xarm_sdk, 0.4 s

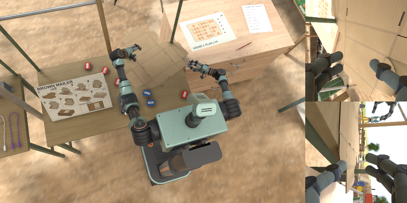R 562 -282 40, 62 78 -11, 7 8 99, 29, tips 0 -24 145, 12 23 146, -12 23 146. L 716 97 135, 36 -65 -67, -32 59 -74, 44, tips 0 31 146, 12 -30 147, -12 -30 147. Base. Camera -131 311 1601, 29 -14 -95, -28 -96 6
right.set_servo_cartesian([561.8, -281.7, 40.5, 96.2, -0.3, 141.2])
right.set_gripper_position(199)
right.move_thumb(0.0, -23.7, 145.1)
right.move_index(11.5, 23.0, 146.2)
right.move_middle(-11.5, 22.9, 146.2)
left.set_servo_cartesian([716.3, 97.1, 135.1, -132.1, 0.0, -151.2])
left.set_gripper_position(294)
left.move_thumb(0.0, 31.2, 145.5)
left.move_index(11.5, -29.5, 146.6)
left.move_middle(-11.5, -29.5, 146.6)
base.move(0.0, 0.0, 0.0)

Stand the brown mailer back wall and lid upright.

right.set_servo_cartesian([561.8, -281.0, 7.9, 96.2, -0.3, 141.2])
right.set_gripper_position(200)
right.move_thumb(0.0, -23.9, 145.2)
right.move_index(11.5, 23.1, 146.1)
right.move_middle(-11.5, 23.0, 146.1)
left.set_servo_cartesian([716.3, 97.2, 102.1, -132.1, 0.0, -151.2])
left.set_gripper_position(296)
left.move_thumb(0.0, 31.5, 145.6)
left.move_index(11.5, -29.9, 146.6)
left.move_middle(-11.5, -29.9, 146.6)
base.move(-0.1, 0.2, 0.0)
